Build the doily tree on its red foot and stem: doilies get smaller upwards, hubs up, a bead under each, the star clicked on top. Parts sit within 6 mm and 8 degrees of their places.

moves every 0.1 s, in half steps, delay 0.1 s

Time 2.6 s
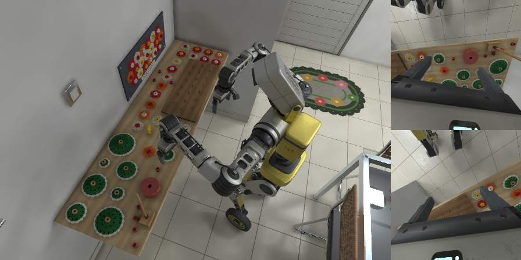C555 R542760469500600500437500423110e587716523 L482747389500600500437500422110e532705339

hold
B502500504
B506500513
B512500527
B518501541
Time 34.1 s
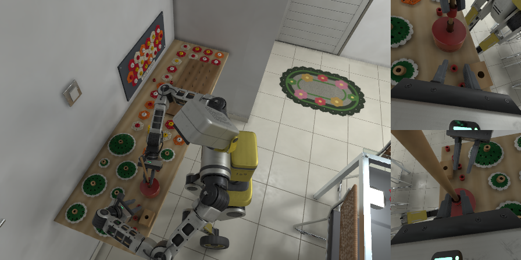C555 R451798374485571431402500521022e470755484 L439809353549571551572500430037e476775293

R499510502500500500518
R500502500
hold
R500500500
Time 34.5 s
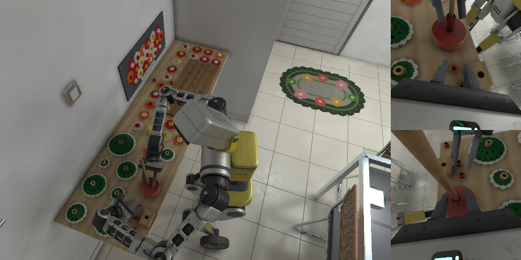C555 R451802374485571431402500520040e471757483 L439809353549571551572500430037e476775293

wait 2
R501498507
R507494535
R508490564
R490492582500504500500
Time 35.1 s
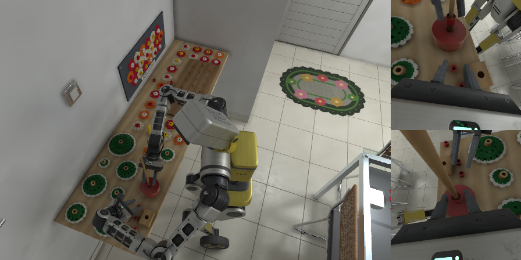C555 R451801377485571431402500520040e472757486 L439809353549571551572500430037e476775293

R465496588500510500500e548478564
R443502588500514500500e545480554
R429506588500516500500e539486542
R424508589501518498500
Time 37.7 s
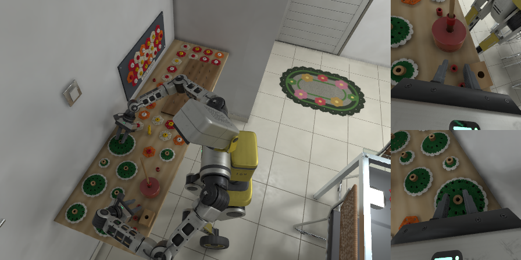C555 R402811442460571441417500556033e489757504 L439809353549571551572500430037e476775293

R500510500
R500506500500500500497e498496499
hold
R500502500500500500497
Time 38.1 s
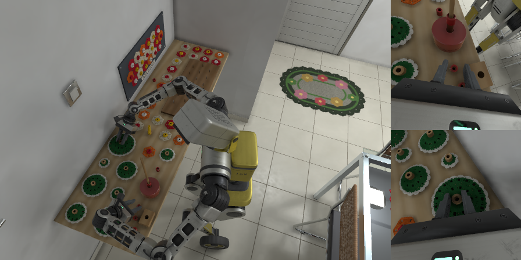C555 R402814442460570441417500556027e488758503 L439809353549571551572500430037e476775293

hold
R500502500500500500497
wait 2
R500502500500500500496
R501498498500500500509
R501476498
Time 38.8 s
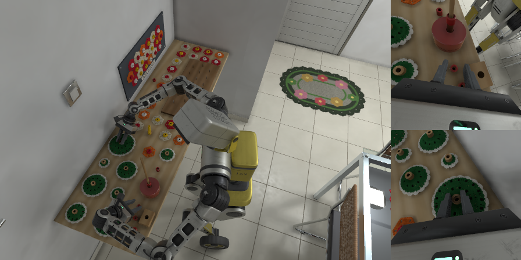C555 R402814442460570441417500556022e488758503 L439809353549571551572500430037e476775293

R502448496
R513422484502496501500
R524410470500492500500
R531404455500490500500
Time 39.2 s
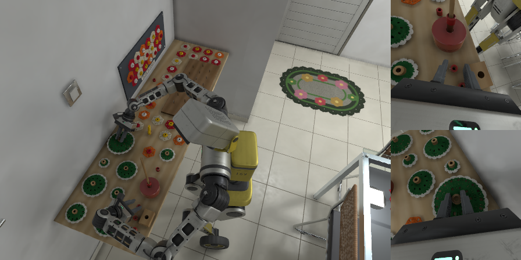C555 R403804441460571441417500556022e489754505 L439809353549571551572500430037e476775293

R535402448500490500500
R538404445500490500500
R539404448500490500500
R538404445498488499500e487456494
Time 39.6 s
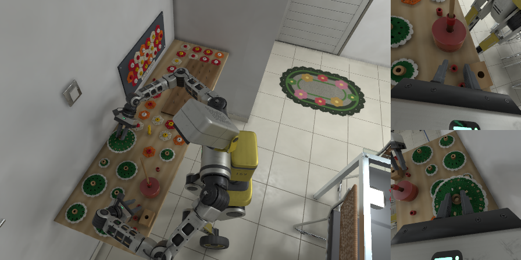C555 R411784431464571439413499550022e489745506 L439809353549571551572500430037e476775293

R538406445498488499500
R538406445500488500500
R538404445500488500500
R538404445500488500500
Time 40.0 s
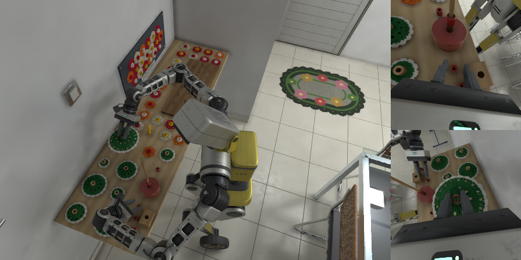C555 R419763419470570436409500542022e486737505 L439809353549571551572500430037e476775293

R540406446500488500500
R540406446500490500500
R538406445500490500500e481446466
R539406444498488499500
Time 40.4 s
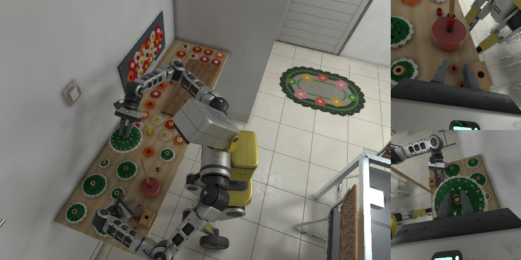C555 R427743408475571434406499535022e482727499 L439809353549571551572500430037e476775293

R541412440498488499500
R551440429500490500500
R559470418500490500500
R561504414500490500500
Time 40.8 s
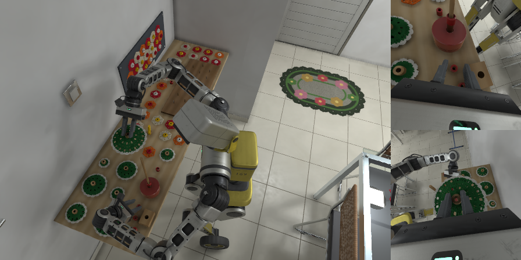C555 R437726394481571432404500527022e478717490 L439809353549571551572500430037e476775293

R558526420500492500500
R546530436498494499500
R531522455
R516512477500498500500
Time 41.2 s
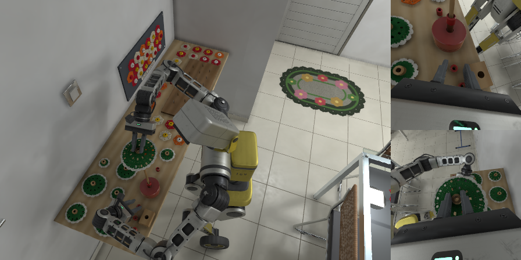C555 R449729378485571431402500521022e473713482 L439809353549571551572500430037e476775293

R507506490
hold
hold
hold
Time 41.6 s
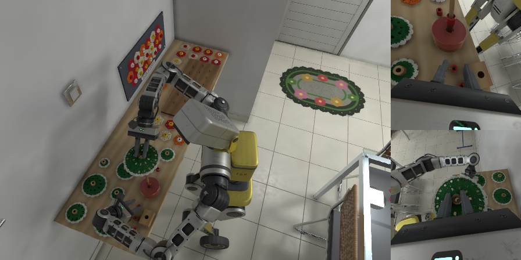C555 R451730374485571431402500521022e473713480 L439809353549571551572500430037e476775293

R499504502 L504516502500500500497
R497510501 L508532506500500500496
R498516499e502502505 L509540509
R500516500 L505536507500500500497
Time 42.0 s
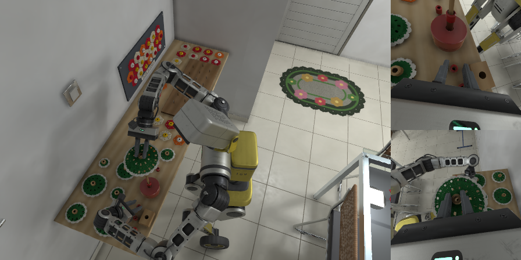C555 R451731375485571431402500520022e472714480 L440812353549571551572500430033e477776293

R500512500 L504528504
R498514499 L502520501500500500497
R500542500 L500514500
R500576500 L500508500500500500497
